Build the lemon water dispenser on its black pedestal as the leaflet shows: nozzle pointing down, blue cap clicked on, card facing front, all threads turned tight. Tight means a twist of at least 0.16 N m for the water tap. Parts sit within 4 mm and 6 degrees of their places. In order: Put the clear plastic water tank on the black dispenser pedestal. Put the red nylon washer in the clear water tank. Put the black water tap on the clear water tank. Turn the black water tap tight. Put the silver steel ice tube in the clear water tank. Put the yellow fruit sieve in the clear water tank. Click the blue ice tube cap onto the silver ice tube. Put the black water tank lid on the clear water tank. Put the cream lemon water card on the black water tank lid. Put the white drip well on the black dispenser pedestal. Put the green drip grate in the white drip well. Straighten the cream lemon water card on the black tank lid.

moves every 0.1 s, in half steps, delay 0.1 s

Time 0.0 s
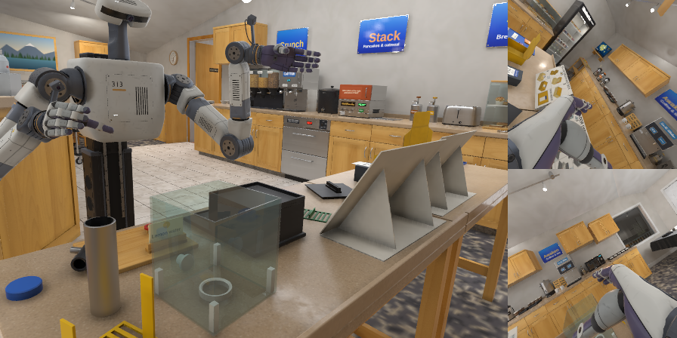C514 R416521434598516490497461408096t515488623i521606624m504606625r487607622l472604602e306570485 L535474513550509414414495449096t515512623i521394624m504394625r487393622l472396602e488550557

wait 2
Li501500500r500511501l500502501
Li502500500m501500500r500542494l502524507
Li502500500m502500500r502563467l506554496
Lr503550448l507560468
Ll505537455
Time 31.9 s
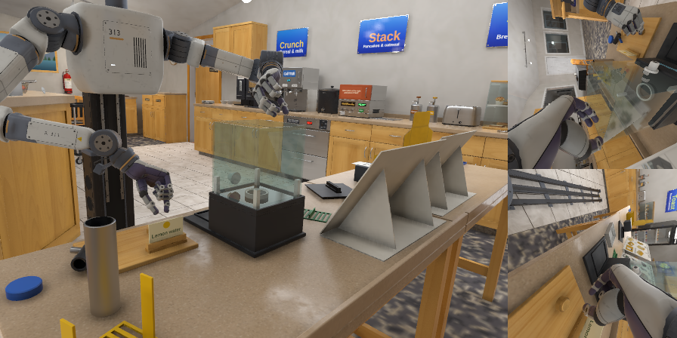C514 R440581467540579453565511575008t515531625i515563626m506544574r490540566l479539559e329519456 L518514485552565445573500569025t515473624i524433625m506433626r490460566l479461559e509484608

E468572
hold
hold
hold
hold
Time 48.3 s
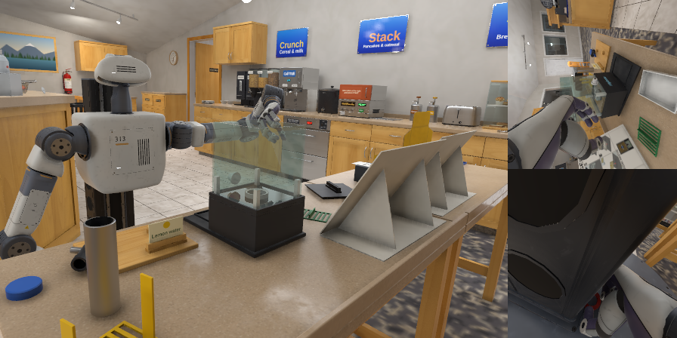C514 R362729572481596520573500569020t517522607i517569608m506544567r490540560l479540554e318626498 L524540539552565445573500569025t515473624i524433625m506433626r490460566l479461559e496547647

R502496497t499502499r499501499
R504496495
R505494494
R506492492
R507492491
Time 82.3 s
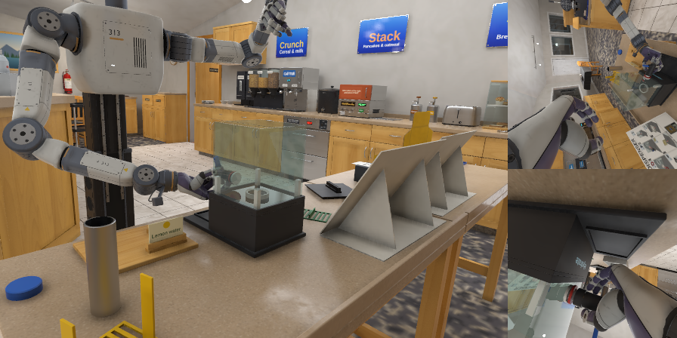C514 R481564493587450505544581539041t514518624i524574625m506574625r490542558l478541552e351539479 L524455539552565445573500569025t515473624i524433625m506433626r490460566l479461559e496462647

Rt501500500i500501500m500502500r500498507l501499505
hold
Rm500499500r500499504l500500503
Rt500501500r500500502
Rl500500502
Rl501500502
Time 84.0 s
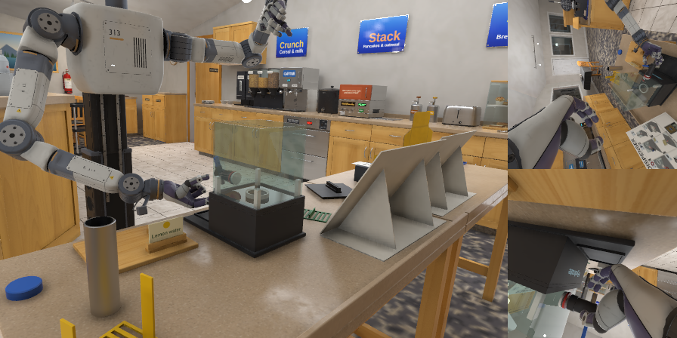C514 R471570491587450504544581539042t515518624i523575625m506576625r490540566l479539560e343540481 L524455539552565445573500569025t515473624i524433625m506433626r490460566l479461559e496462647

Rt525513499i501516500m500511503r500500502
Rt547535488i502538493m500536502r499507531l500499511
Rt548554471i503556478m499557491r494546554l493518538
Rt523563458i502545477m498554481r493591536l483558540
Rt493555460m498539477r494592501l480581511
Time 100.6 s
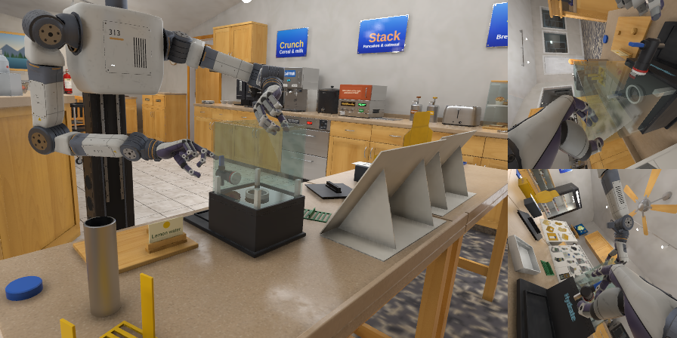C514 R462561503568560458571434522071t521507627i524605624m505579624r490539563l479538557e332546535 L519526484551567446572500569028t515475624i523432625m506432625r490460566l479461559e508489606

Rt496488497m501517500l500500501
Rr500501502
Rm500505500
R499498496t500509501i500488501m500491499l500501501 L498494501
R495492475498504504500t500513501i500485501m500489499 L498474504
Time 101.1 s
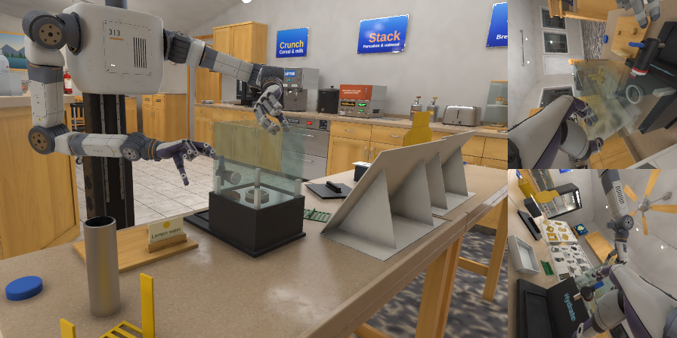C514 R462561503568560458571434522096t515488623i524605624m506605626r490540566l478538558e332546535 L519526484551567446572500569028t515475624i523432625m506432625r490460566l479461559e508488606

R490484454499508508500t500513501i500492501m500488500 L495450509
R488480432500510513500t500505500i500496500 L493430516497498503500
R483478418500512516500t500502500i500497500m500498500e522504492 L493428529494492505500
R482480403497514518500t500508501i499494500m500497500r500500498l501500499e521508472 L500446547487484513500
R481484396498516520500t500503500i499500500m500499500r500500499l501500500e524510460 L504478561483478517500
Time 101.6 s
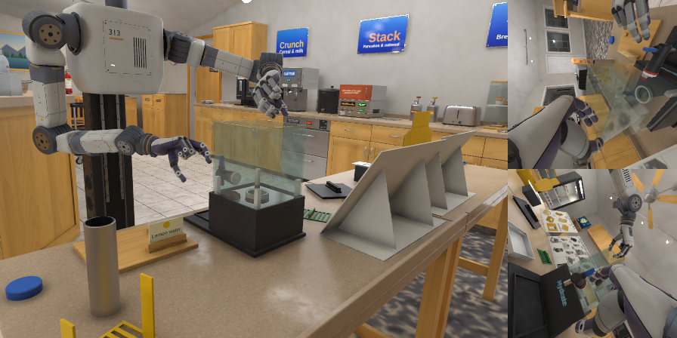C514 R459558490561565454578440517075t515502624i524591625m506592625r490541566l478539559e335547536 L518513487551566446571503570028t515475624i523432625m506432625r490460566l479461559e509484610

R481488396498516520500t499500500i500501500m500499500e521510441 L510508568480476519500
R480490395498516520500r500500501l500500501e513510419 L509524570478476521500
R480490395498516520500t500498500e506504398 L508534569478476521500
R481490399498516520500e501498392 L506538563480476519500
R484492415498514517500e499492402 L505534553484480516500
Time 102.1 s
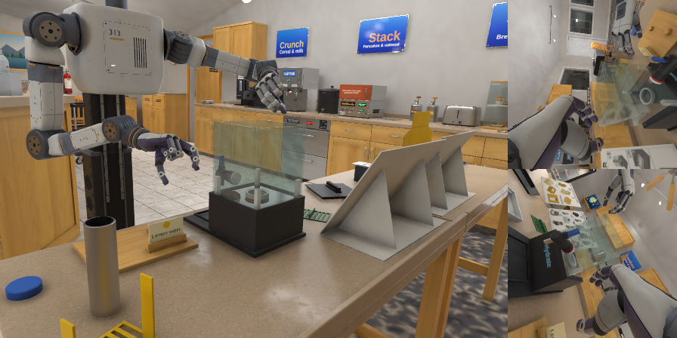C514 R453555461540574446589456506072t515504625i524590625m506591625r490541566l479539559e339548512 L520515506551566445550529581028t515475624i523432625m506432625r490460566l479461559e501482634

R487494428499512514500e501490423 L504530546487484513500
R490496438499510511500 L505524540486486512500
R490496441499508511500 L504524539486486512500
R490496441499508511500 L504526539489486512500
R488494439499508511500 L504526539489484512500
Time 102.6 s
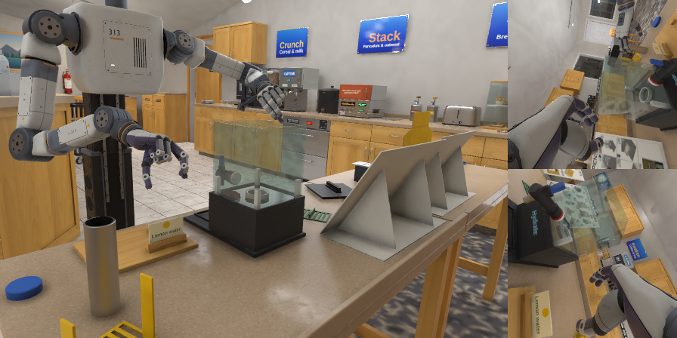C514 R449553443526577442594466497072t515503625i524590625m506591625r490541566l479539559e340546497 L521522517552565444535544583028t515475624i523432625m506432625r490460566l479461559e493488645

R488494432497510513500 L503526541489484512500e451544535
R485494416498512517500 L506530547487482513500e441550539
R482492403500514518500 L507530549486482514500
R481492393498516520500 L506528545487484513500
R481492393498516520500 L504518530491488508500
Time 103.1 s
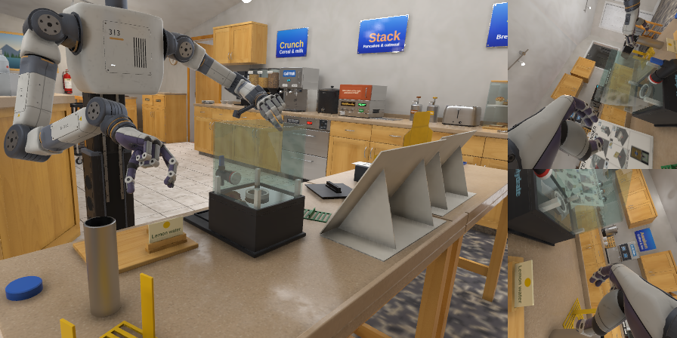C514 R444552422509579439597479488072t515503625i524590625m506591625r490541566l479539559e346542484 L522529528552565444517556581028t515475624i523432625m506432625r490460566l479461559e479500653

R481492393498516520500 L502510514
R481492396498516520500
R484492406498514517500
R486492421499512514500
R489492437499510511500
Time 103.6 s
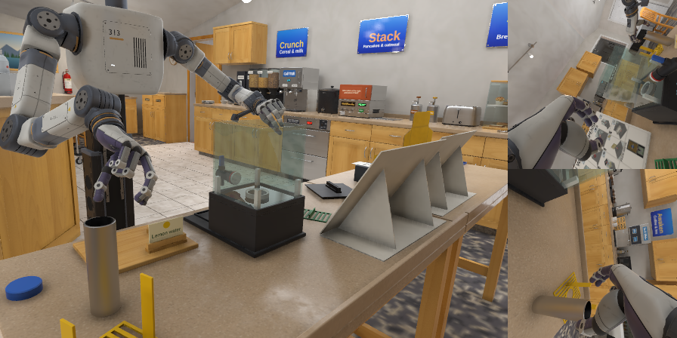C514 R439550396488578439597495475072t515503625i524590625m506591625r490541566l479539559e355534470 L522531531553564444513559580028t515475624i523432625m506432625r490460566l479461559e475503655

R491494455499506508500
R495496478498502504500
hold
hold
hold
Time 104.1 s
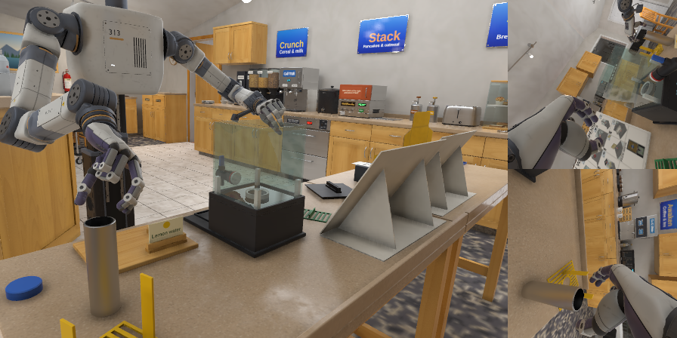C514 R437549388482577439596500472072t515503625i524590625m506591625r490541566l479539559e357531467 L522531531553564444513559580028t515475624i523432625m506432625r490460566l479461559e475503655

hold
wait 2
R500516497
R501530494
R499542493
R499540490500502500500
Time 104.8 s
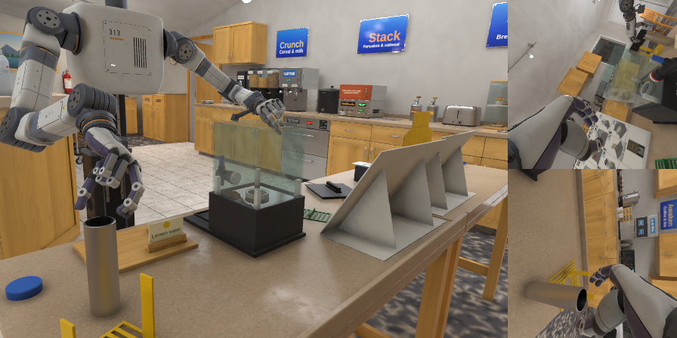C514 R437553388482577439596500472072t515503625i524590625m506591625r490541566l479539559e357532468 L522531531553564444513559580028t515475624i523432625m506432625r490460566l479461559e475503655

R498536491
R498526494
R499516498
hold
hold
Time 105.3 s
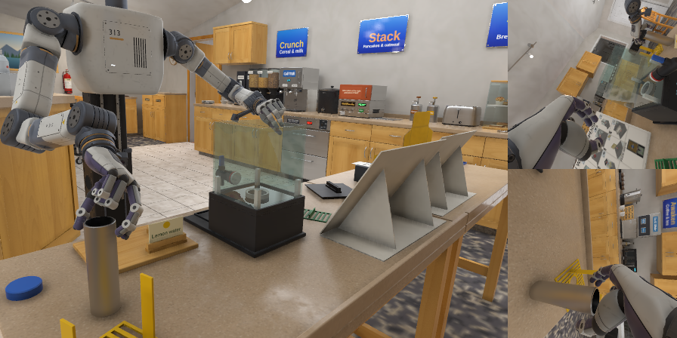C514 R437560386482577439596500471072t515503625i524590625m506591625r490541566l479539559e357532469 L522531531553564444513559580028t515475624i523432625m506432625r490460566l479461559e475503655

hold
Rt500511500i500488500m500488500
hold
Rt500510500i500489500m500488500
Rt500509500i500489500m500488500
Rt500509500i500495500m500495500
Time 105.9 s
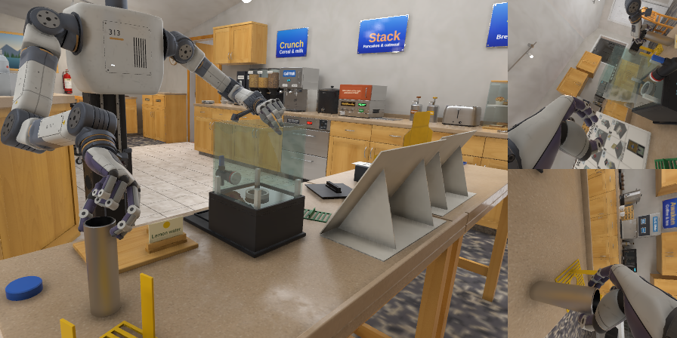C514 R437560386482577439596500471048t515514625i524577626m506577625r490541566l479539559e357532469 L522531531553564444513559580028t515475624i523432625m506432625r490460566l479461559e475503655

Rt500499500i500499500m500500499
Rt501511498i499496499m500496498r500500498l500501499
Rt501523495i499489498m500489497r500500497l501500497
Rt502531492i498485497m499485496r500500497l501500497
Ri498484496r500500497l501501497
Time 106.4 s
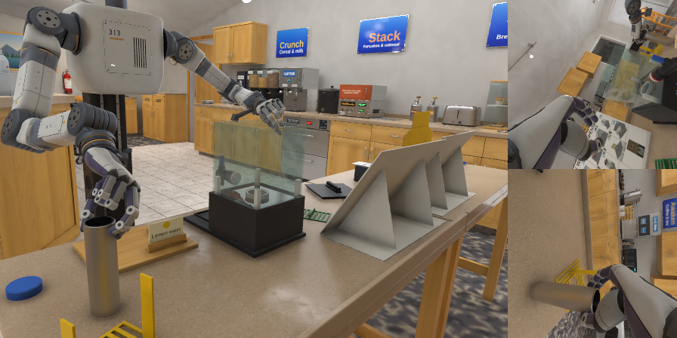C514 R437560386482577439596500471043t515517624i524575626m506575625r490541564l479539557e357532469 L522531531553564444513559580028t515475624i523432625m506432625r490460566l479461559e475503655

Rt502531491i498481496m499482495r500500497l501500498
Rr500500497l500500498
Rr500500497l500500498
hold
Rt502533491i498483496m500484495r500501497l500501498
R500498500
R500484500
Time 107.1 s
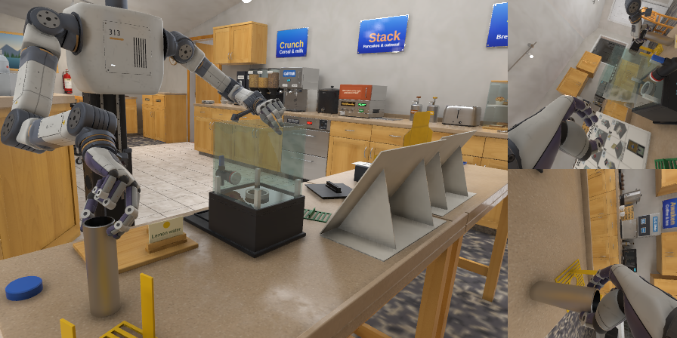C514 R437560386482577439596500471043t515516624i523574626m506574625r490541558l479540553e357532469 L522531531553564444513559580028t515475624i523432625m506432625r490460566l479461559e475503655

R501466502t502532492r499501498l500501499
R505446506500498500500
R511436517500496500500
R522422529498492501500t501531492i499484496m500485495r500501499l500501499
R532416541500488500500
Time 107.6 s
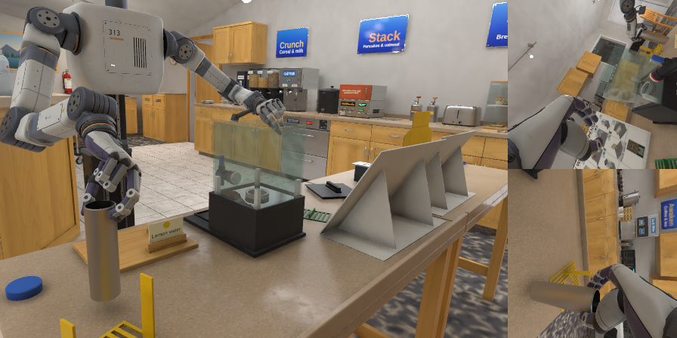C514 R438549388483577438596500473043t515516624i523574626m506574625r490542556l478541551e358530467 L522531531553564444513559580028t515475624i523432625m506432625r490460566l479461559e475503655

R538410549500486500500e529486491
R539408550500486500500
R539406550500486500500
R539406550501488502500t502530492
R538408549501488502500
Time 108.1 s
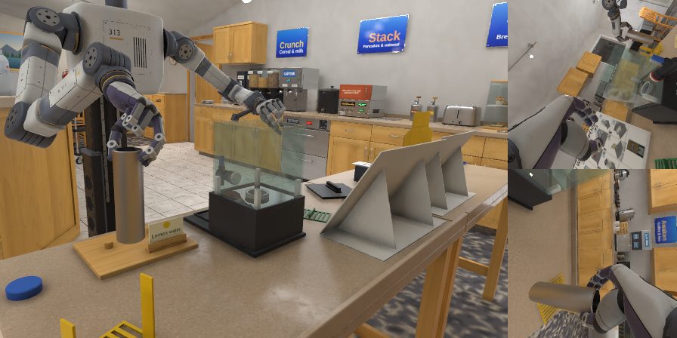C514 R448526400490577436599500484043t515516624i524573626m507574625r490543556l478542551e366526463 L522531531553564444513559580028t515475624i523432625m506432625r490460566l479461559e475503654

R538408549500486500500
R539406550500486500500
R539406550500486500500
R539406550500486500500
R539408550502486499500e544442474
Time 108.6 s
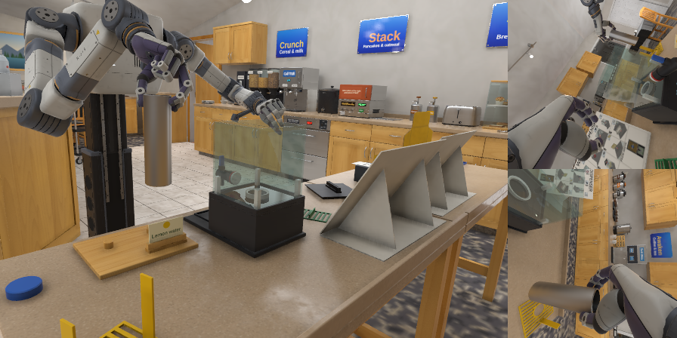C514 R458503413498577436600500496043t515516624i524573626m507574625r490543556l478542551e378516459 L522531531553564444513559580028t515475624i523432625m506432625r490460566l479461559e475503654

R539408550502488499500e540434470
R539410553500486500500e534426466
R544418559500484500500e533424470
R549428566500482500500e525420471
R556444573502480499500e526426481
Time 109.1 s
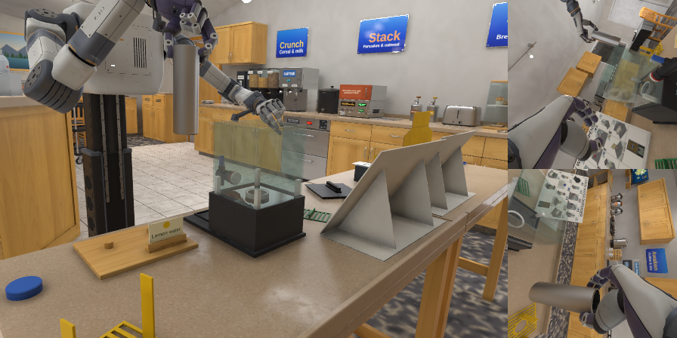C514 R469481427506577436600500509043t515516624i524573626m507574625r490543556l478542551e387497452 L522531531553564444513559580028t515475624i523432625m506432625r490460566l479461559e475503655

R561456579502478499500e525432487
R566474583502476499500e525438492
R566484583500476500500e535454507
R566492583500476500500t503530492e543476524
R567492587502476499500
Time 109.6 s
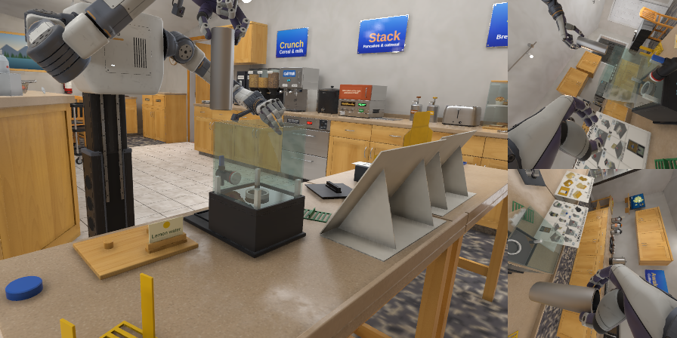C514 R486473447518577438596500528043t515516624i524573625m507574625r490543556l478542551e395484452 L522531531553564444513559580028t515475624i523432625m506432625r490460566l479461559e475503655

R569492589502476499500
R566496585502476499500
R557522575500480500500
R545554557500484500500
R524586529
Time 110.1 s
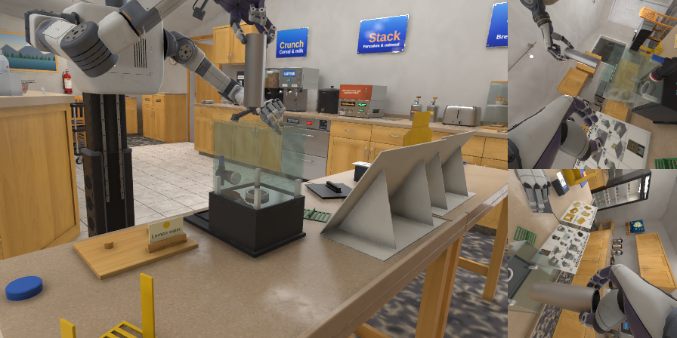C514 R503475468529577443589500546043t516516624i524573626m507574625r490543556l478542551e406484462 L522531531553564444513559580028t515475624i523432625m506432625r490460566l479461559e475503655

R508600509
R499610498
R497610500
R498610501
R498608501
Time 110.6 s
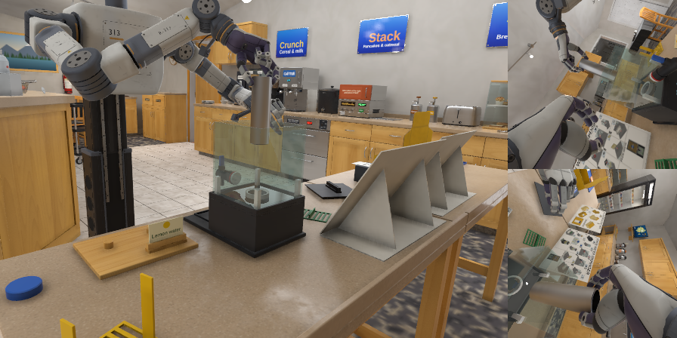C514 R505501470531577444588500548043t516516624i524573626m507574625r490543556l478542551e400500463 L522531531553564444513559580028t515475624i523432625m506432625r490460566l479461559e475503655

R500600500
R500586500
R500568500
R498550501
R498526501
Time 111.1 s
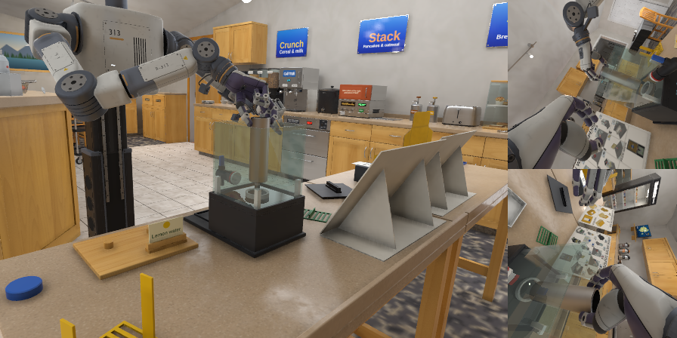C514 R505523470531577444588500548043t516516624i524573626m507574625r490543556l478542551e394510466 L522531531553564444513559580028t515475624i523432625m506432625r490460566l479461559e475503655

hold
R500500500
hold
hold
hold
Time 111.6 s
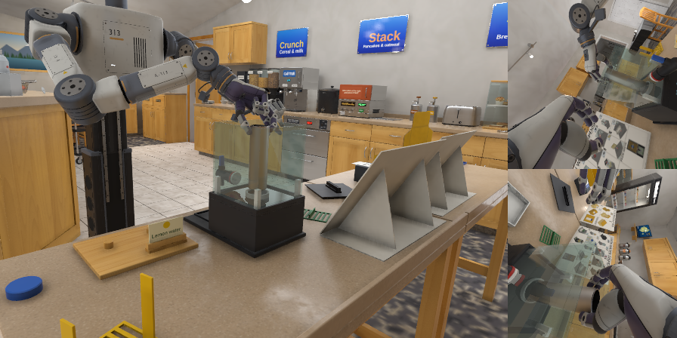C514 R505526470531577444588500548043t516516624i524573626m507574625r490543556l478542551e394511466 L522531531553564444513559580028t515475624i523432625m506432625r490460566l479461559e475503655

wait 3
R500502500
R500506500
R500510500
R500510500
R498512501
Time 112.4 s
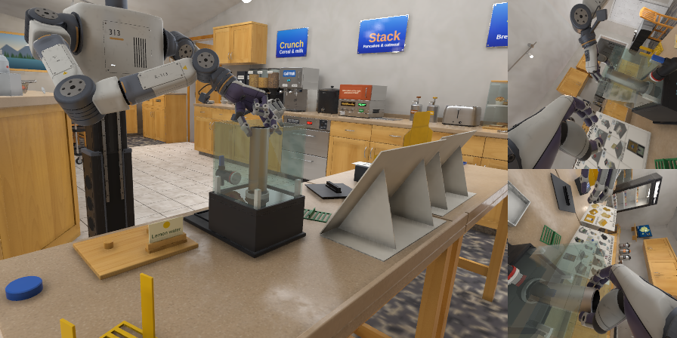C514 R505527470531577444588500548043t516516624i524573626m507574625r490543556l478542551e394512467 L522531531553564444513559580028t515475624i523432625m506432625r490460566l479461559e475503655

R498510501
R498510501
R500510500
R500510500
R500508500
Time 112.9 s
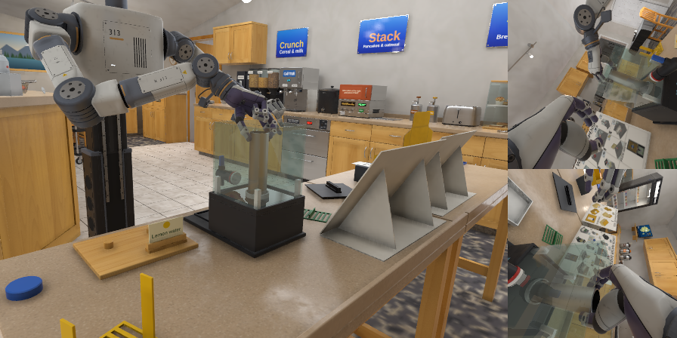C514 R505531470531577444588500548043t516516624i524573626m507574625r490543556l478542551e393513467 L522531531553564444513559580028t515475624i523432625m506432625r490460566l479461559e475503655

hold
R500502500
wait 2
R500502500t500515498i499492499m500492498
Rt501500500i500499500m500499500
Rt500498500i500502500m500502500
Rt500497500i500504500m500504500
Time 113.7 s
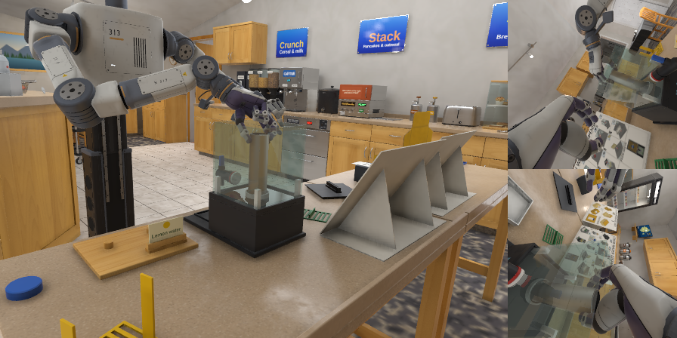C514 R505531470531577444588500548045t516514625i524574626m507574625r490543556l478542551e393513467 L522531531553564444513559580028t515475624i523432625m506432625r490460566l479461559e475503655

Rt500492500i500511500m500511500r500499502l500499501
Rt499493500r500498506l501497503
Rt499497500i499506500m500505500r500498506l500498504
Rt499501500r500498504l501499506
Ri499500500r500500504
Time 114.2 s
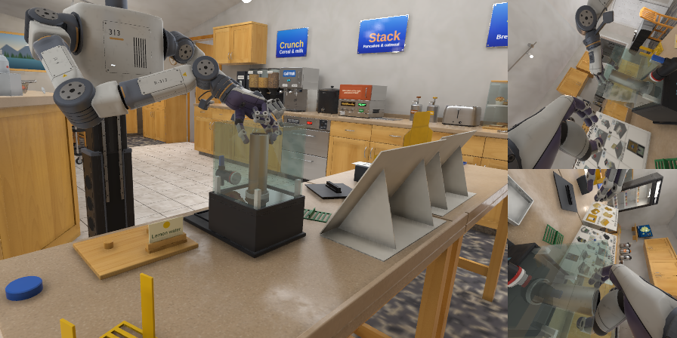C514 R505531470531577444588500548063t515507625i524585626m507585625r490540561l478540554e393513467 L522531531553564444513559580028t515475624i523432625m506432625r490460566l479461559e475503655

Rl501499504
Rt500501500r500500502l500500502
Rr500500502
Rl500500501
R500496500
R500480500
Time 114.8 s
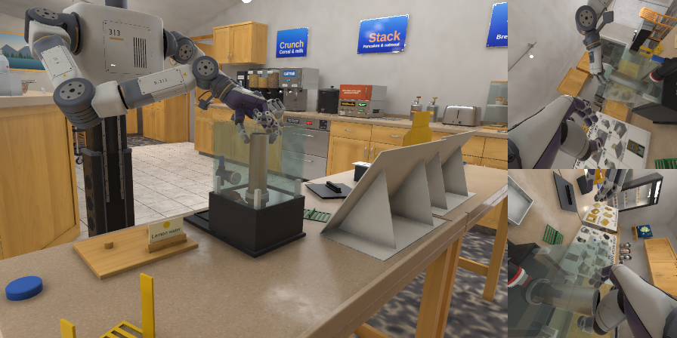C514 R505531470531577444588500548061t515509625i523585626m507585626r490540566l478539560e393513467 L522531531553564444513559580028t515475624i523432625m506432625r490460566l479461559e475503655

R500462500
R501444502
R500436503
R500436500
R500446500
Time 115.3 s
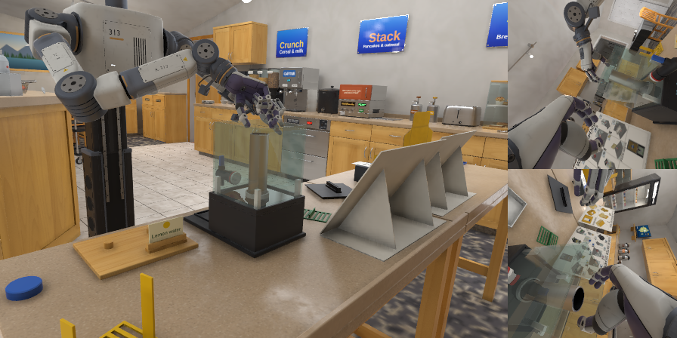C514 R505518471531577444588500548061t515509625i523585626m507585626r490540566l478539560e396508465 L522531531553564444513559580028t515475624i523432625m506432625r490460566l479461559e475503655

R500466500
hold
hold
hold
R500496500 L500494500
R500482500e497480497 L500482500e500482500
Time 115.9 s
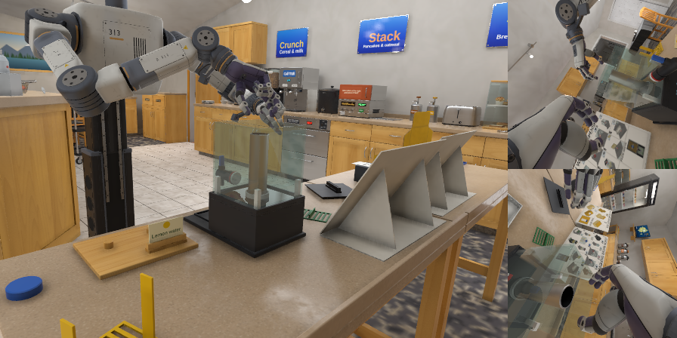C514 R505514471531577444588500548061t515509625i523585626m507585626r490540566l478539560e397505465 L522531531553564444513559580028t515475624i523432625m506432625r490460566l479461559e476502655

R500464500e497462497 L500464500e500464500
R500452500e497452497 L500452500e500452500
R500452500e499454498 L500452500e501452502
R499458498e499458498 L500456500e500456500
R500472500e497470500 L500472500e497468500
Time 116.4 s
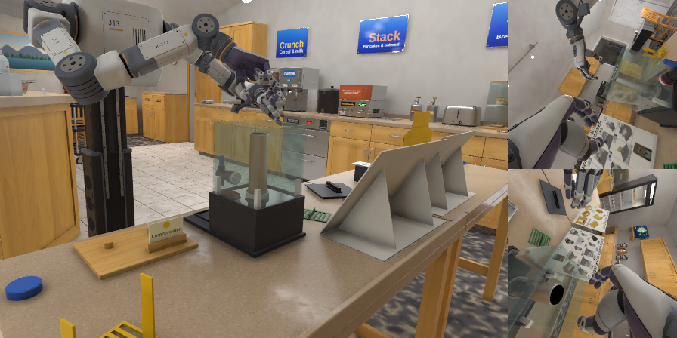C514 R505504471531577444588500548061t515509625i523585626m507585626r490540566l478539560e397495464 L522521531553564444513559580028t515475624i523432625m506432625r490460566l479461559e476492655

hold
hold
hold
hold
hold
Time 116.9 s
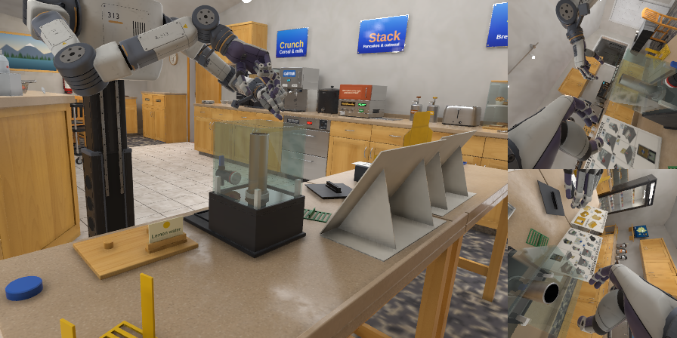C514 R505501471531577444588500548061t515509625i523585626m507585626r490540566l478539560e397493464 L522518531553564444513559580028t515475624i523432625m506432625r490460566l479461559e476490655

hold
B500500507
B500500521
B500500539
B500500553
B500500564
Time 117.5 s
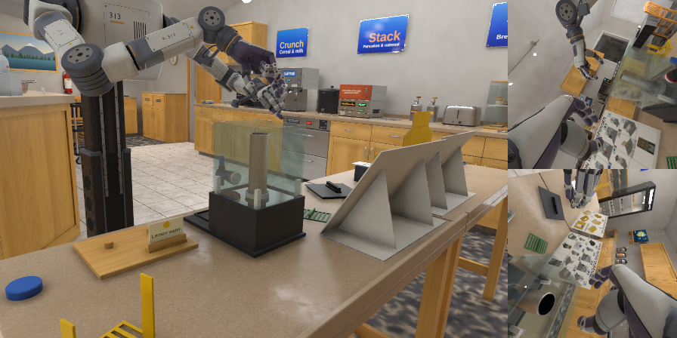C514 R512501480535577447584500555061t515509625i523585626m507585626r490540566l478539560e407493467 L525518542557564449507559581028t515475624i523432625m506432625r490460566l479461559e467490664

B500500568
B500500566
B500500560
B500500548
B500500532
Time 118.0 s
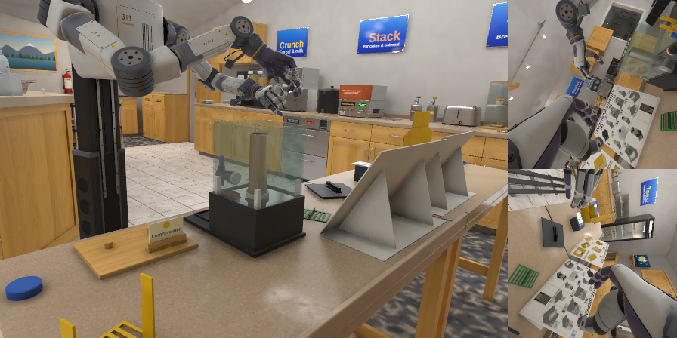C514 R529501515546577456569500573061t515509625i523585626m507585626r490540566l478539560e430493477 L527518578567564463488559580028t515475624i523432625m506432625r490460566l479461559e443490682

B500500514
hold
hold
hold
hold
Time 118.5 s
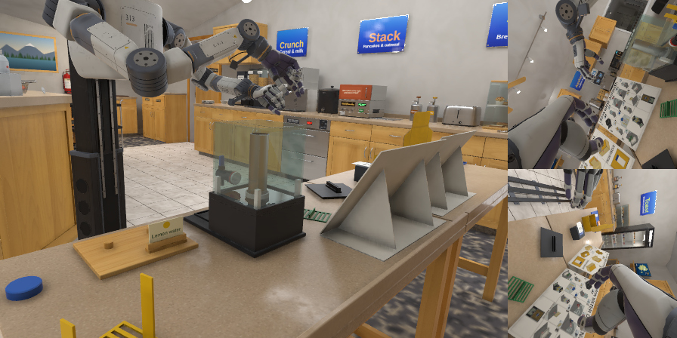C514 R531501521548577458566500575061t515509625i523585626m507585626r490540566l478539560e432493478 L527518584569564466485559579028t515475624i523432625m506432625r490460566l479461559e440490684

hold
hold
hold
hold
E494500
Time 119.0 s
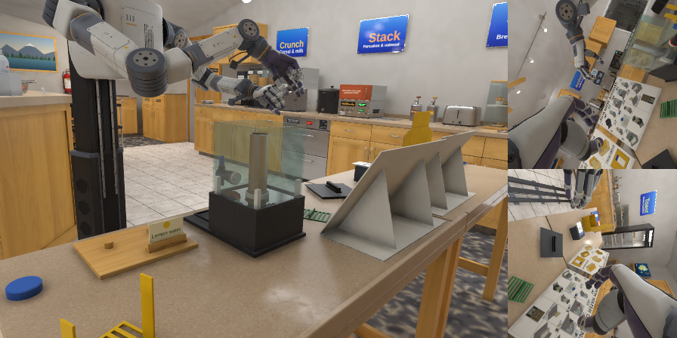C514 R531501521548577458566500575061t515509625i523585626m507585626r490540566l478539560e432493478 L527518584569564466485559579028t515475624i523432625m506432625r490460566l479461559e440490684

E473500
E448500
E431500
E436500
hold
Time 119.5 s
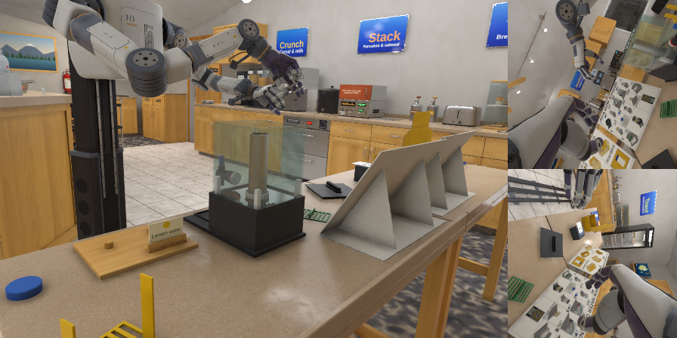C514 R531501521548577458566500575061t515509625i523585626m507585626r490540566l478539560e432493478 L527518584569564466485559579028t515475624i523432625m506432625r490460566l479461559e440490684

hold
hold
hold
hold
hold
hold
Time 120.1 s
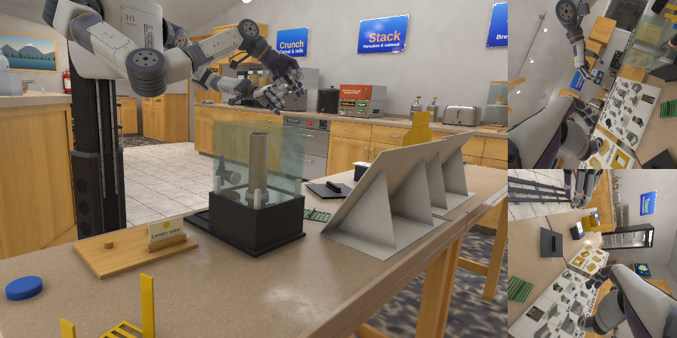C514 R531501521548577458566500575061t515509625i523585626m507585626r490540566l478539560e432493478 L527518584569564466485559579028t515475624i523432625m506432625r490460566l479461559e440490684

R500498480504508499500
R503496458508516497500
R503494435510524497500
R503492422512530496500
R504490409515534496500
R504490404516536495500
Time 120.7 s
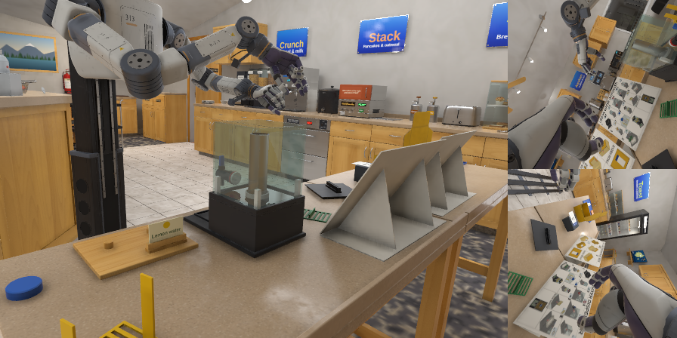C514 R531500507542579456578492562061t515509625i523585626m507585626r490540566l478539560e428494474 L527518584569564466485559579028t515475624i523432625m506432625r490460566l479461559e440490684

R505490401516538495500
R504490404516538495500
R504488404515538493500
R504488404515536493500
R505490401516536495500
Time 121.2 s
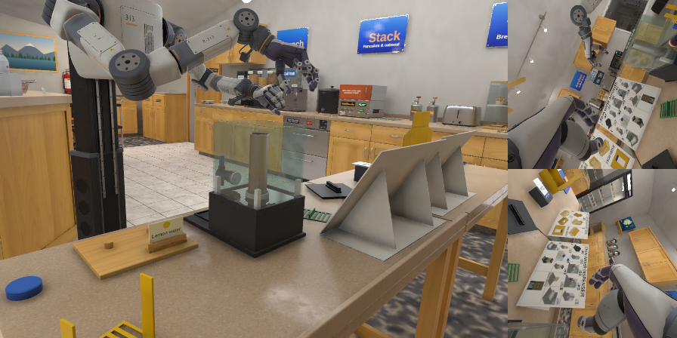C514 R532497482532584457593481531061t515509625i523585626m507585626r490540566l478539560e425495469 L527518584569564466485559579028t515475624i523432625m506432625r490460566l479461559e440490684

R503490402516536495500
R503490402515538493500
R499490403515538493500
R494492404515538493500
R488494406514536495500
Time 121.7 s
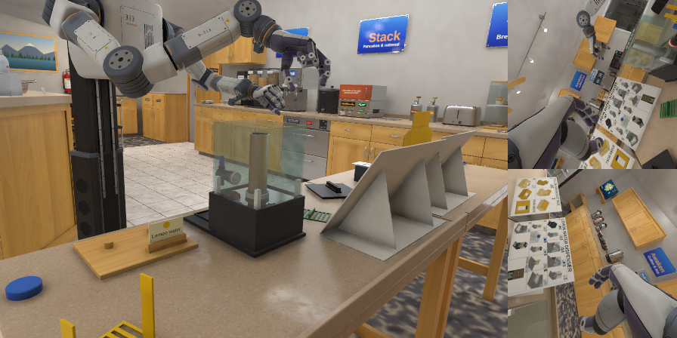C514 R532495458522589461597474497061t515509625i523585626m507585626r490540566l478539560e424493466 L527518584569564466485559579028t515475624i523432625m506432625r490460566l479461559e440490684

R481498406514536492500
R474500409514536492500
R466504410514538492500
R462506411514538492500
R459508413513536490500e477502477
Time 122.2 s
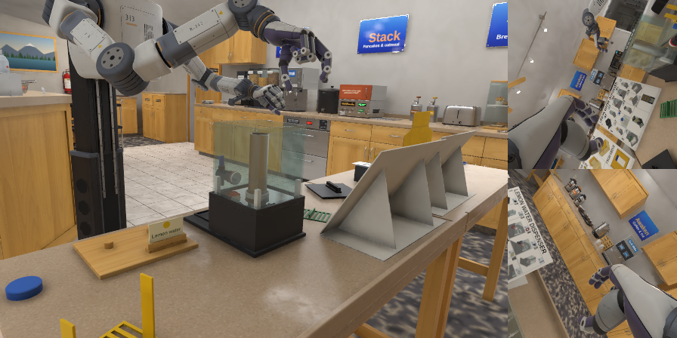C514 R525495434516593466588471462061t515509625i523585626m507585626r490540566l478539560e421492462 L527518584569564466485559579028t515475624i523432625m506432625r490460566l479461559e440490684

R458506412514536489500
R456506410514538489500
R458508412513538490500
R458508412513536490500
R456506413513536490500
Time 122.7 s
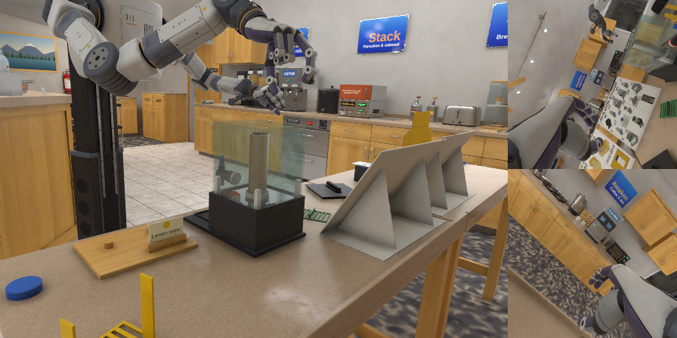C514 R516497414515595473570470436061t515509625i523585626m507585626r490540566l478539560e417492458 L526518584569564466485559579028t515475624i523432625m506432625r490460566l479461559e440490684

R456506413514536492500
R454508414514538492500
R450510418513538490500
R445514421511538489500
R441516427511538489500
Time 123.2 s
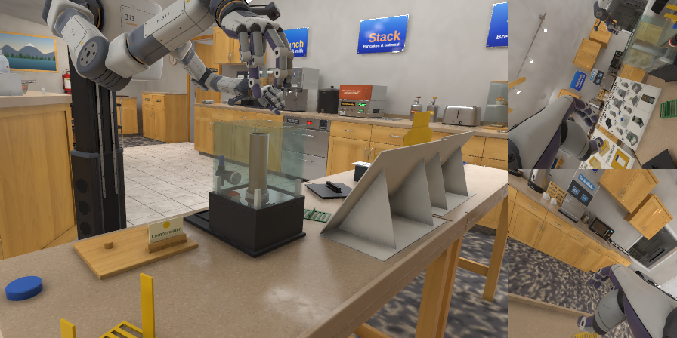C514 R503499390516597480540475412061t515509625i523585626m507585626r490540566l478539560e414490453 L527518584569564466485559579028t515475624i523432625m506432625r490460566l479461559e440490684

R438518432511538489500
R434520437510538490500
R430524438510538490500e473502481
R428524442510538490500
R426524443510538490500
